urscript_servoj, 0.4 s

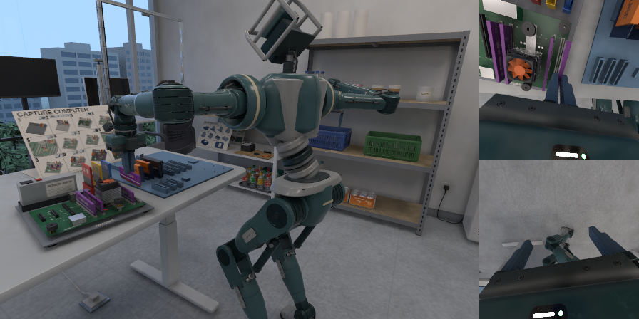R joints 93 134 -78 131 -82 102 -118, 140 -498 188, 1 1 -100, -91 -42 -2, 110. L joints 83 116 -88 118 91 -84 9, 235 525 117, 1 0 -100, 12 -99 0, 6. Torso joints 312. Base. Camera -645 826 413, 72 -64 -28, -66 -75 3
servoj([1.6313, 2.3473, -1.3644, 2.2831, -1.4293, 1.7745, -2.0566]) # right
rq_move(0) # right
servoj([1.4416, 2.0213, -1.5308, 2.0615, 1.5806, -1.4698, 0.1611]) # left
rq_move(242) # left
set_torso([0.312])
set_base([0.000, 0.000, 0.0000])

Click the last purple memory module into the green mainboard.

servoj([1.4096, 2.0201, -1.6080, 2.0414, 1.5471, -1.3689, 0.1427]) # left
rq_move(255) # left
set_base([0.000, 0.000, -0.0001])
